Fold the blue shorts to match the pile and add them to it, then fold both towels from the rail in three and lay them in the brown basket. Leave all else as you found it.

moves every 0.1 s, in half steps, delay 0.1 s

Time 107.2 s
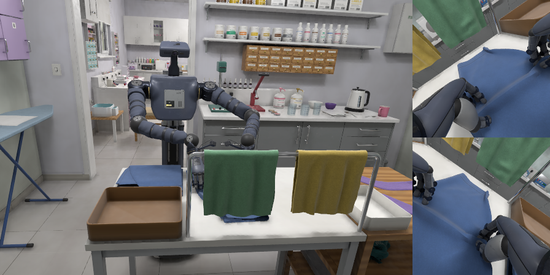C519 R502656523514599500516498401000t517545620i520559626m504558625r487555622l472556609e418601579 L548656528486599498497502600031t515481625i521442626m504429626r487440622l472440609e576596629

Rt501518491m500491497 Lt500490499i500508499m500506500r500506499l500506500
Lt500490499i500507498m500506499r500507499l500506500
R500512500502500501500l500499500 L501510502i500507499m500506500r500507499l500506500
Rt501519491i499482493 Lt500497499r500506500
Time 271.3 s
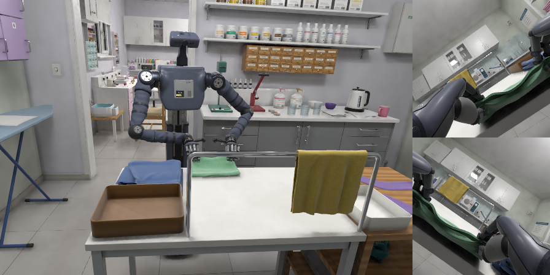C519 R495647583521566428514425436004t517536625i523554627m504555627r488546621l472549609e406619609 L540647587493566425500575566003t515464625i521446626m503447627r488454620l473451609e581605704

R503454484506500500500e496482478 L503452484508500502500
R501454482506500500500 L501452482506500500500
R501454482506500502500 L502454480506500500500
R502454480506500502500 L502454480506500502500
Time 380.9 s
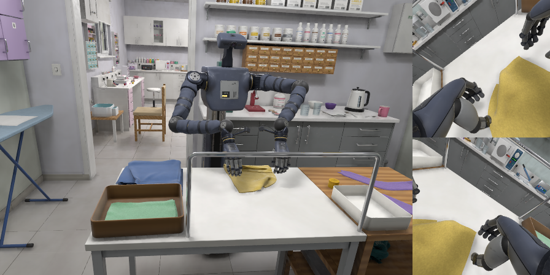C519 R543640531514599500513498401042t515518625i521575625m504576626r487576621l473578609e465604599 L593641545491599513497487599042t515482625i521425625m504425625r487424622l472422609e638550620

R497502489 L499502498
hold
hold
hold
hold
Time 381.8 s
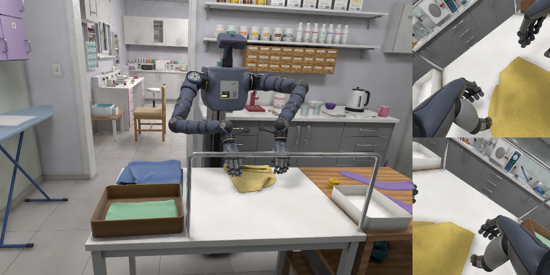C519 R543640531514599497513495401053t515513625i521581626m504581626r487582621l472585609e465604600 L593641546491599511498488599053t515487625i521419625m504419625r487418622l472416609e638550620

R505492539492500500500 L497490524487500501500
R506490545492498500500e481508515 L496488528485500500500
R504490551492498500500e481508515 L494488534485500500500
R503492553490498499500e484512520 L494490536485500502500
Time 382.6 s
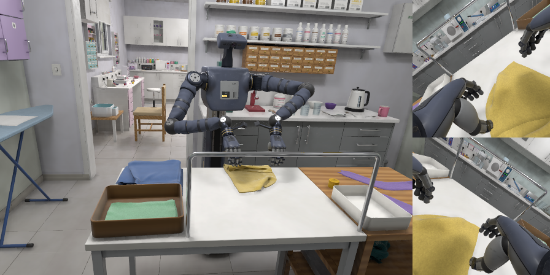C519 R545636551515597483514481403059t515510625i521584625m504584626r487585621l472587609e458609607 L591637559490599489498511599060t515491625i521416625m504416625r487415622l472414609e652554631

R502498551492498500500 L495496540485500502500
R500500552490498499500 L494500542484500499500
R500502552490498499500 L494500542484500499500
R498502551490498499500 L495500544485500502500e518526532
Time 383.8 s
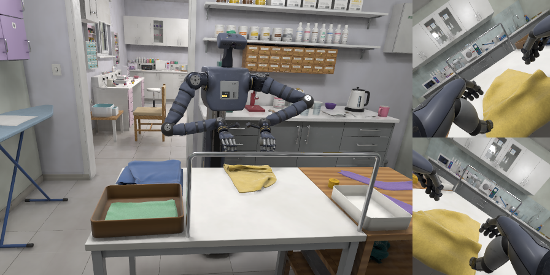C519 R543639586518588456515453413059t515510625i521584625m504584626r487585621l472587609e451619628 L588638590490588454499547588060t515491625i521416625m504416625r487415622l472414609e664574654

R497524547484500499500 L494522548484500497500
R496524543484500497500 L496524543484500499500
R496528536482500497500 L498528537482500499500
R498534529482500499500 L497536530482500499500e487536511
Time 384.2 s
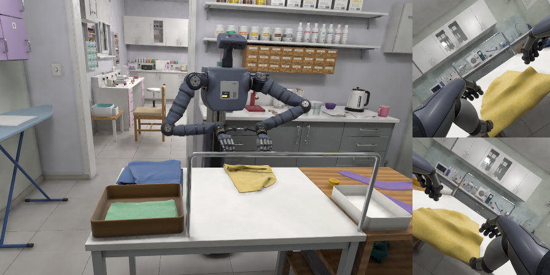C519 R543643595519581445514442420059t515510625i521584625m504584626r487585621l472587609e449621636 L587643599491581443499558582060t515491625i521416625m504416625r487415622l472414609e664583660

R499542525482500499500 L497546524482500499500e480540505
R498548520482500499500 L496554520480500498500e474546503
R499550512480500498500 L499556512480500496500
R499546502482500497500 L499552502482500497500
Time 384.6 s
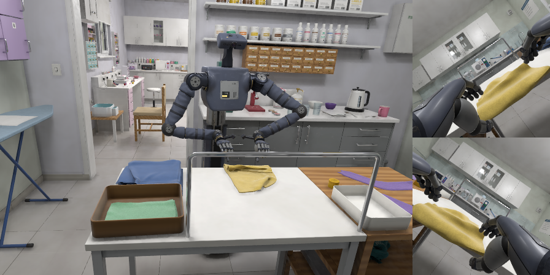C519 R542652600520572433514431429059t515510625i521584625m504584626r487585621l472587609e449623641 L587653604492572431500569572060t515491625i521416625m504416625r487415622l472414609e659592662

R500536485484500497500 L500538485484500499500
R503524470488500499500 L502524471486500498500
R504512466492500500500e511500478 L504512466492500498500
R503504470494500500500 L503506468496500499500
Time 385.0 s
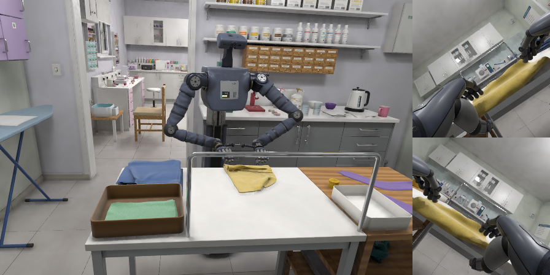C519 R543659596521563426512423438059t515510625i521584625m504584626r487585621l472587609e452624642 L587660600493564423501577564060t515491625i521416625m504416625r487415622l472414609e654599661

R501500475 L503502476496500501500
R501500482498500499500 L503500482e495498488
R501500490 L501498490e497496489
R501500496
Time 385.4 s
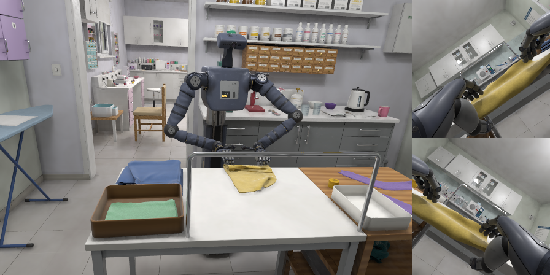C519 R543659591521561424512421440059t515510625i521584625m504584626r487585621l472587609e453624638 L588660595493562421501579562060t515491625i521416625m504416625r487415622l472414609e652599659

hold
hold
R499500502498500499500 L501502504496498499500
L500506506492498498500
R500502500496500501500 L498508506488500499500
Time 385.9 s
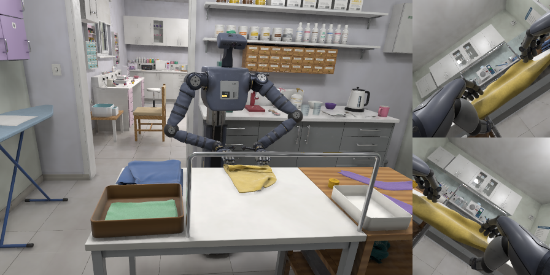C519 R543659591521561423512421440059t515510625i521584625m504584626r487585621l472587609e453624638 L588661595494561421501579561060t515491625i521416625m504416625r487415622l472414609e652600658

R498502499494500500500 L499506504484500497500
R498500499494500498500 L501506504484500497500
R500500500494500498500 L501506504484500499500
R499502502494498500500 L499504504485500500500
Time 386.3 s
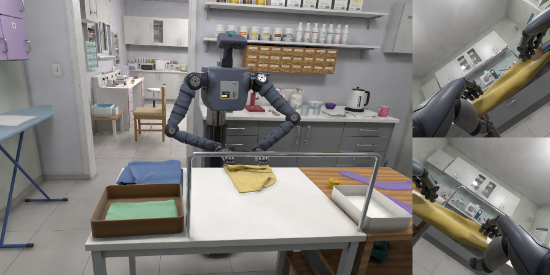C519 R543659591521558421512419443059t515510625i521584625m504584626r487585621l472587609e454624638 L588662596495552415502585552060t515491625i521416625m504416625r487415622l472414609e649603659

R500502500494498500500 L498502499486500498500
R499502498492500500500 L500502494486500498500
R501500496492500498500 L501502490490500499500
R501502496494500498500 L502500486492500500500
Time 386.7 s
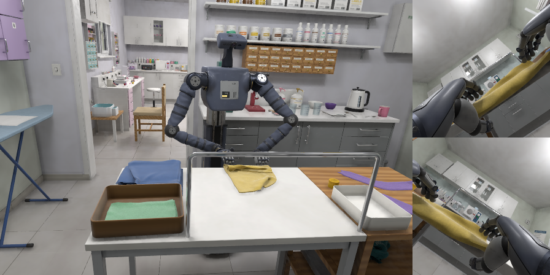C519 R543660590522553418512416448059t515510625i521584625m504584626r487585621l472587609e455624638 L587662596495542410503591542060t515491625i521416625m504416625r487415622l472414609e645607659

R501500496496500501500 L502498486494500498500
L500498492496500499500
hold
hold
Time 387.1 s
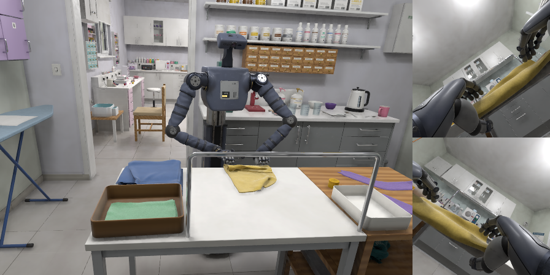C519 R543659589522551417512414451059t515510625i521584625m504584626r487585621l472587609e455624638 L588662593495538408504592538060t515491625i521416625m504416625r487415622l472414609e644608658

hold
R499502498t500506500i500495500m500495500r500495500l500494500 Lt500494500i500505500m500505500r500505500l500506500
R499500498499502498500 L499498502
Ri500495500m500495500r500495500l500495500 L499496502502500501500i500505500m500505500r500505500l500506500
R500498500500500500500t500504500i500495500m500494500r500495500l500495500 Lt500496500i500505500m500505500r500505500l500506500
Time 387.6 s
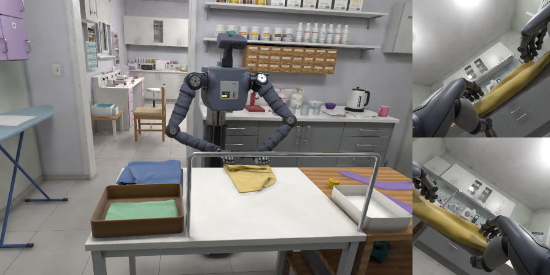C519 R543660589522550416511414451051t515514625i521580625m504580626r487581621l473581609e456625638 L588661593495538408503592538051t515486625i521420625m504420625r487419622l472419609e644608658

R500498500502500501500t500504500i500495500m500494500r500495500l500494500 L500496500t500496500i500505500m500505500r500505500l500506500
R500498500t500504500i500495500m500494500r500495500 L500496500t500496500i500505500m500505500r500505500l500506500
Rt500504500i500495500m500494500r500495500l500495500 L499496502t500496500i500505500m500505500r500505500l500506500
R500498500t500504500i500495500m500494500r500495500l500495500 L499496502502500501500t500496500i500504500m500505500r500505500l500506500
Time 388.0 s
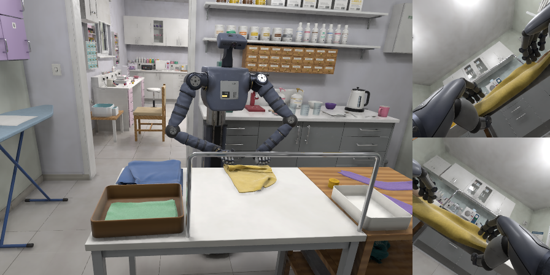C519 R543659589522551417511414450040t515518625i521574625m504573626r487575621l473575609e455625638 L588661593495539408503592539041t515482625i521426625m504426625r487425622l472426609e645607658

Rt500504500i500495500m500494500r500495500l500495500 L499496502t500495500i500504500m500505500r500505500l500505500
R500498500502500501500t500505500i500495500m500494500r500495500l500495500 L500496500t500495500i500504500m500505500r500505500l500505500
R500498500t500505500i500495500m500494500r500495500l500495500 L500496500t500495500i500504500m500505500r500505500l500505500
R499496502t500505500i500495500m500494500r500495500l500495500 L499496502t500495500i500504500m500505500r500505500l501505500
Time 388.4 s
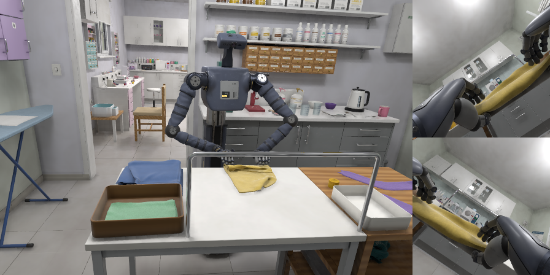C519 R543659589522552417511414450028t515523625i521568626m504565626r487569621l472569609e455624638 L588660593495540408503592539030t515477625i521431625m504432625r487431622l472433609e645607658

Rt500505500i500495500m500494500r500495500l500495500 L499496502502500501500t500494500i500504500m500505500r500505500l501505500
R500498500t500506500i500494500m500494500r500495500l500495500 L501496502t500494500i500504500m500505500r500505500l500505500
R500498500502500501500t500506500i500494500m500494500r500495500l500495500 L502496501t500494500i500504500m500505500r500505500l500505500e502494494
Rt499506500i500494500m500493500r500495500l500495500 L500496500t500494500i500504500m500505500r500505500l500505500
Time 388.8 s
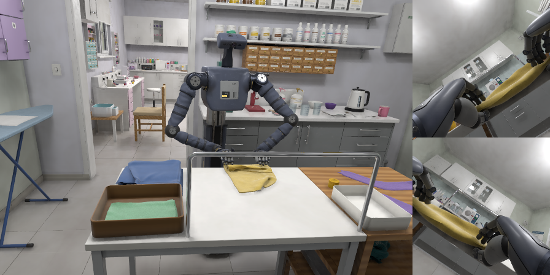C519 R543658589522552417511415449016t516529625i521562626m504559626r487563621l472563609e455624638 L588659594495540409503591540018t515470625i521436625m504438625r487437622l472439609e646606659

R500498500t499506500i500494500m500493499r500495500l500495500 L498496499t499494500i500504500m500506500r500505500l500505500
Rt500507499i500493499m500492498r500495500l500495500 L499496502t499494499i500505500m500506499r500505500l500505500
R500498500t500509499i500492499m501491498r500495500l500495500 L499496502502500499500t500493499i500505500m500506499r500506500l500505500
Rt501505499i500492499m501496498r500495500l500495500 L499496502t500493499i500505500m500506499r500506500l500505500
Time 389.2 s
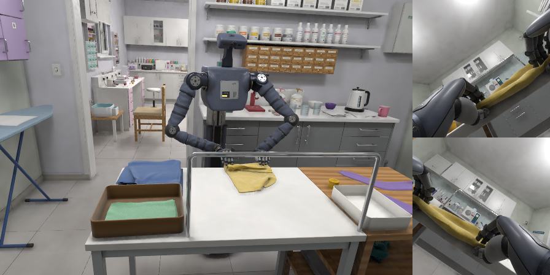C519 R543658589521552418511415449010t514531626i521557626m503555627r487557622l472557609e455624638 L588658594495541409503591540009t515466625i521441625m504443626r487443622l472445609e646605658

Rt501506498i499494499m501496498r500494500l500494500 Lt500493499i500505500m500506499r500506500l500505500
Rt502519494i499490496m501492496r500492500l500494500 Lt500497499i500506500m500507499r500506499
Rt503531489i498485493m501489495 Li500506500m501502499r500506499
Rt505539484i498480491m501487494 Li500507499
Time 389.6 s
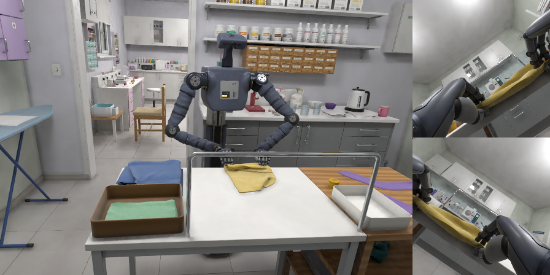C519 R543658589521552418511415449008t514531625i522555626m504553627r487550622l472550609e455624638 L588658594495541409503591541007t515467626i521445626m503446627r487450622l472450609e647605658

R500502500502500501500i498482492r502494497 Lt499493498i500507498m501503498
Rm500487494r502493497 Lt500482495i499508497m500507498
Lt502470489i498513494m500510496
Rr501494497 Lt503463483i498517491m501512494
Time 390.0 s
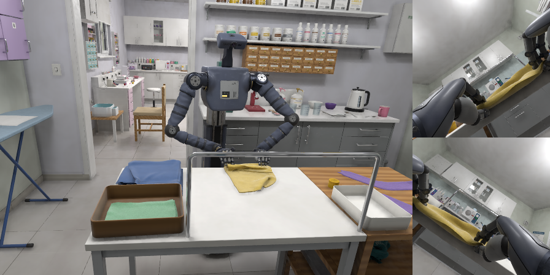C519 R543657589521553418512415449002t515536625i525553626m504553627r487550623l472549609e455624638 L588658594495541409503591541005t516467626i521448626m504446626r487452622l472451609e647605658

Lt503464483
Li499518492
Lr502505498
hold
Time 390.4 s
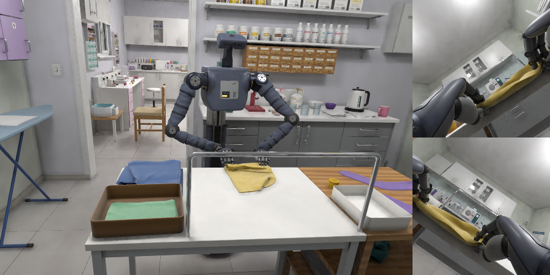C519 R543657589521553418512415449001t515537625i525553626m502552627r487549622l472549609e455624638 L588658594495541409504591541002t516464625i521448626m505446626r487451622l472451609e647605658

hold
R498498501502500499500 L501494498504500501500
R498490499504500499500 L501486498508500502500
R501482498506500500500 L501478496512500503500i497517492
R501474498506500500500m502488494 L502470494514500502500
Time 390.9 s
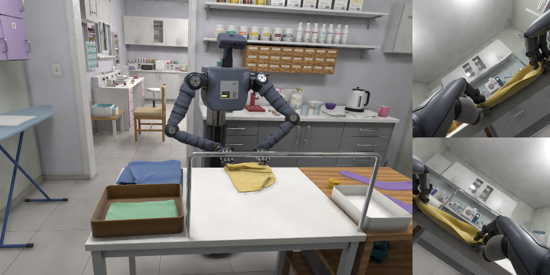C519 R543656589522554418512416448001t515537625i525554626m503551626r488546621l472549609e454624638 L588657594495544410503590544002t517465625i522448626m505446626r488453622l472451609e648603658

R499466498506500500500 L502462492518500501500
R499458496506500500500t504533484 L502456492520500502500t503465484e534456497
R500450492508500500500i494481492e486488483 L503448490518500503500e532454497
R499444487510500501500 L502442486516500503500e531454501
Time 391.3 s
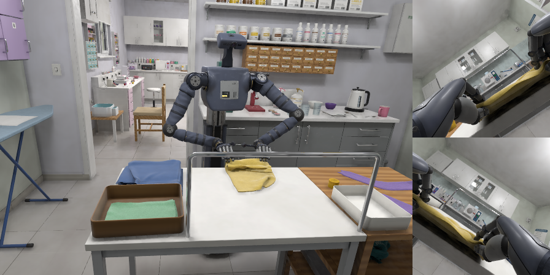C519 R543649589522558421512419443000t515537625i525554626m501550626r488544620l472549609e451622637 L588649593494555417502583555002t516465625i521448626m505447626r488455621l472451609e655596658

R501442484510500501500 L503440482514500502500e527456500
R501440482508500500500t504533484 L504438480510500501500r500502499e523458498
R500438477510500501500i497479491 L504438478510500501500e521458498
R501436473510500501500 L503438474510500501500e520458495
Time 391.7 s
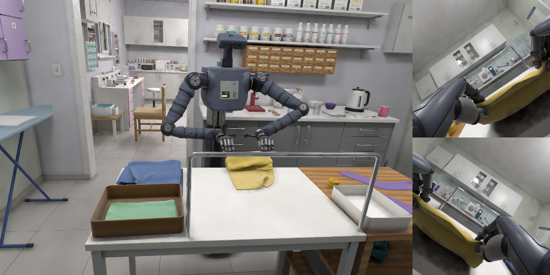C519 R543637586521564426512423437000t515537625i522555627m502549626r488544620l472549609e449620633 L588636589494563423501577564002t516465625i521448626m505447626r488455621l472451609e661586658

R502436471508500500500 L504436472510500501500e516456494
R503438470508500500500t504534484i496480491 L504436470510500501500e516454494
R503438468510500503500 L503438470510500503500e513456491
R503438468510500503500 L503440470508500502500e511458491
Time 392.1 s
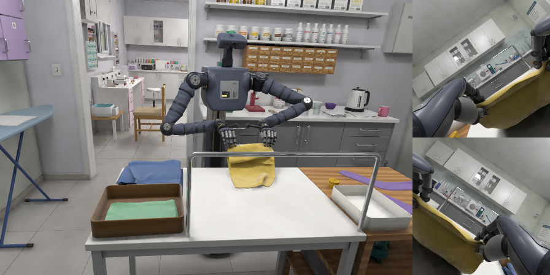C519 R544623580521569431513428432000t515537625i523554627m502549626r488544620l472549609e449617627 L589623584493569428500572570002t516465625i521448626m505447626r488455621l472451609e664577657

R502440465510500501500 L505440468508500500500e507456490
R502442465508500500500 L506442466510500501500e506452487
R502442465506500500500 L504442466508500500500e504450485
R502442465506500500500 L504440466506500500500
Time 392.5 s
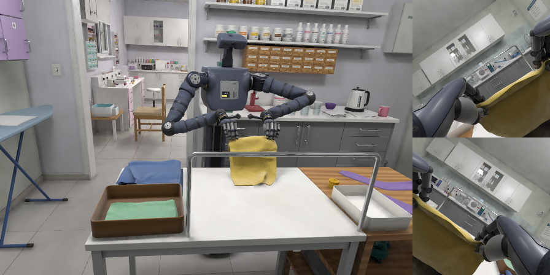C519 R544610572520574436514433427000t515537625i523554627m502549626r488544620l472549609e453615618 L590610577492574433499567574002t516465625i521448626m505447626r488455621l472451609e666567654

R502440463506500502500 L504440464506500500500
R503440461506500502500 L505440460506500500500
R504442457506500500500 L506440458506500502500
R503444455506500500500e522468454 L506442456506500502500e496452486
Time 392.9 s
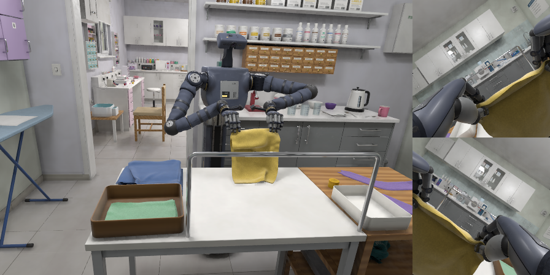C519 R545598564520577440514437424000t515537625i523554627m502549626r488544620l472549609e458611610 L591597569492577437500563578002t516465625i521448626m505447626r488455621l472451609e666557651

R503448455506500502500 L507448454506500500500
R503452453506500502500 L505452454506500500500
R504460451506502500500 L506460452506500502500
R504468449504502499500 L506466450504500501500
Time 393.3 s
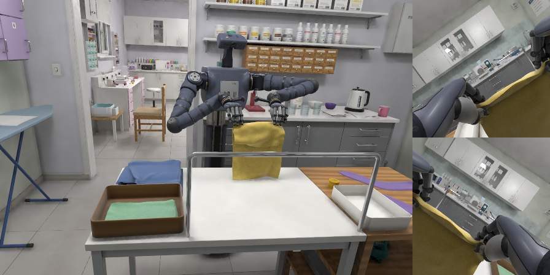C519 R546586554520580444515441421000t515537625i523554627m502549626r488544620l472549609e463604600 L591586559491580441499559581002t516465625i521448626m505447626r488455621l472451609e665548648

R503476447504500501500 L507474448504500499500e482472476
R503480445504500501500 L507482446504498499500e484474477
R504484443504500499500 L508484444504498501500e482482476
R503486440504500499500 L508486442504500501500e480482475
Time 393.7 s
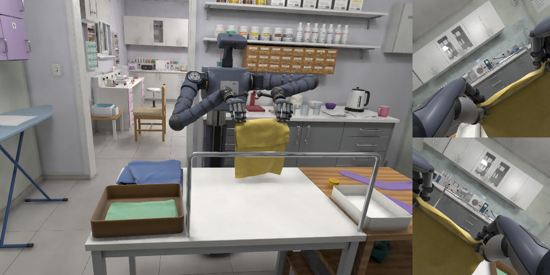C519 R547580543519583447515444418000t515537625i523554627m502549626r488544620l472549609e466599595 L593580548491582444499556583002t516465625i521448626m505447626r488455621l472451609e661542643

R505488439504500501500 L509486440504500499500
R506488435 L508488438504500499500
R505490433502502501500 L509490434504500499500
R503492432504502499500e514474481 L509492434
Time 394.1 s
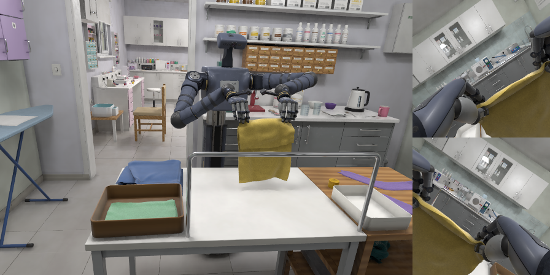C519 R548577530519584450515447417000t515537625i523554627m502549626r488544620l472549609e469595591 L594577535491584447499553585002t516465625i521449626m505447626r488456621l472451609e656538637

R504494435504500499500 L508496436502500501500
R505496441502500501500 L508498442504498501500e467490470
R504498449502502501500 L508500450e467486472
R502500457 L506498458502500499500e471490477
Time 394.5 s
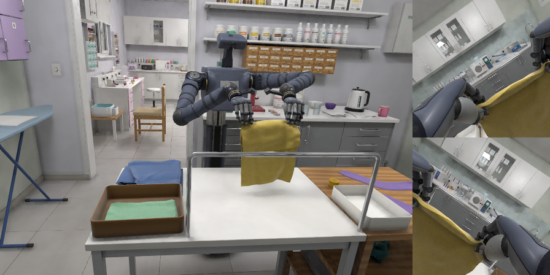C519 R550576516519586452515450415000t515537625i523554627m502549626r488544620l472549609e473590587 L595575521490586449498551586002t516465625i521449626m505447625r488456621l472451609e649536630

R501500467500500500500 L505500468e478500481
R501502475 L505502476e485500487
L503504488
R497502495
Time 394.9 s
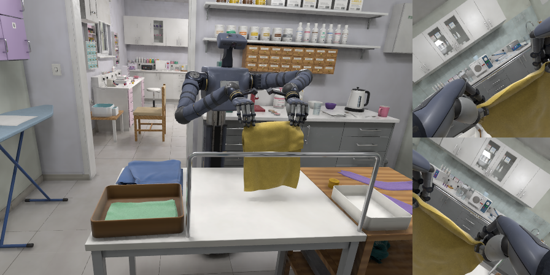C519 R550575509519586453515450415000t515537625i523554627m502549626r488544620l472549609e475587586 L596575513490586450499550587002t516465625i521449626m505447625r488456621l472451609e644535626

L502500501
hold
L502500501
hold
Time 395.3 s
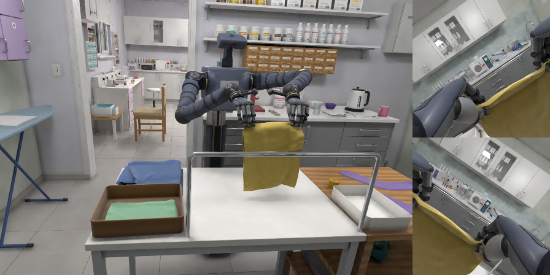C519 R550576508519586453515450415000t515537625i523554627m502549626r488544620l472549609e475587586 L596575513490586450499550587002t516465625i521449626m505447625r488456621l472451609e643535626

hold
hold
hold
hold
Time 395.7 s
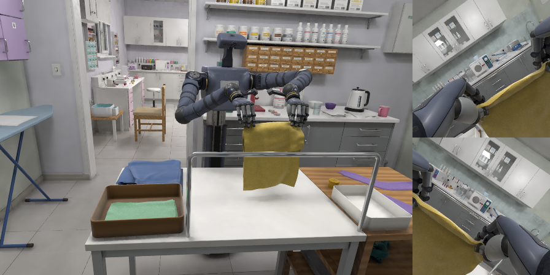C519 R550576508519586453515450415000t515537625i523554627m502549626r488544620l472549609e475587586 L596575513490586450499550587002t516465625i521449626m505447625r488456621l472451609e644535626

hold
hold
hold
hold
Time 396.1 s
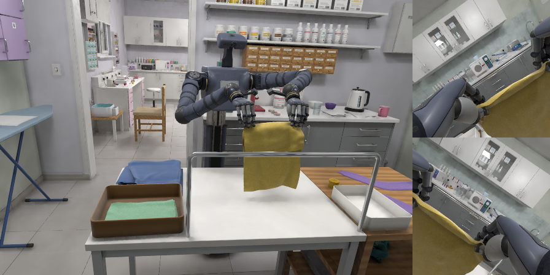C519 R550576508519586453515450415000t515537625i523554627m502549626r488544620l472549609e475587586 L596575513490586450499550587002t516465625i521449626m505447625r488456621l472451609e644535626

hold
hold
hold
hold
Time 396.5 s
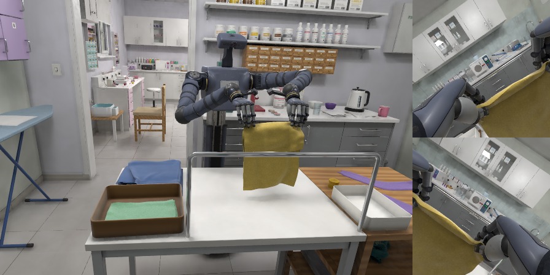C519 R550576508519586453515450415000t515537625i523554627m502549626r488544620l472549609e475587586 L596575513490586450499550587002t516465625i521449626m505447625r488456621l472451609e644535626

hold
hold
hold
hold
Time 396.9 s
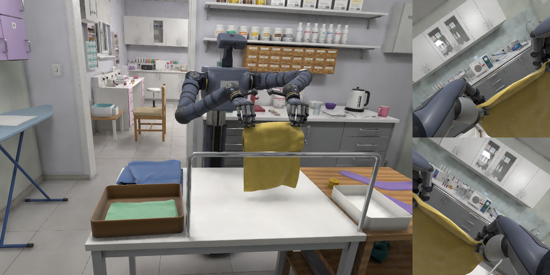C519 R550576508519586453515450415000t515537625i523554627m502549626r488544620l472549609e475587586 L596575513490586450499550587002t516465625i521449626m505447625r488456621l472451609e644535626

hold
hold
hold
hold
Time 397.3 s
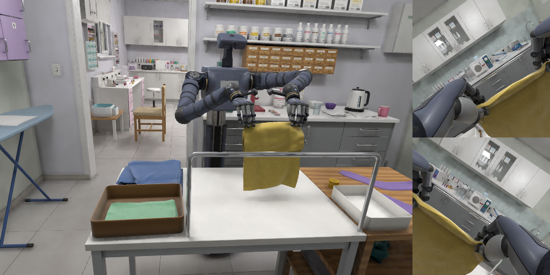C519 R550576508519586453515450415000t515537625i523554627m502549626r488544620l472549609e475587586 L596575513490586450499550587002t516465625i521449626m505447625r488456621l472451609e644535626

hold
hold
hold
hold
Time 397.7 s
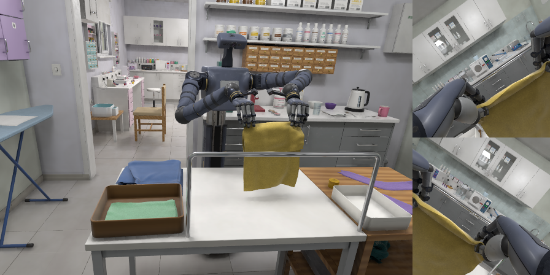C519 R550576508519586453515450415000t515537625i523554627m502549626r488544620l472549609e475587586 L596575513490586450499550587002t516465625i521449626m505447625r488456621l472451609e644535626

hold
hold
hold
hold
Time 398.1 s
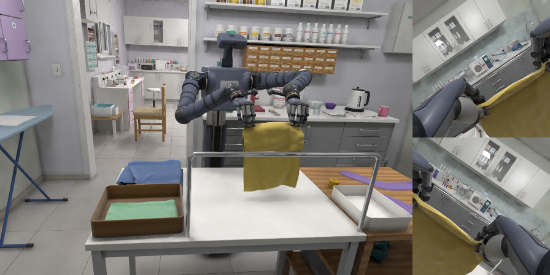C519 R550576508519586453515450415000t515537625i523554627m502549626r488544620l472549609e475587586 L596575513490586450499550587002t516465625i521449626m505447625r488456621l472451609e644535626

hold
hold
hold
hold
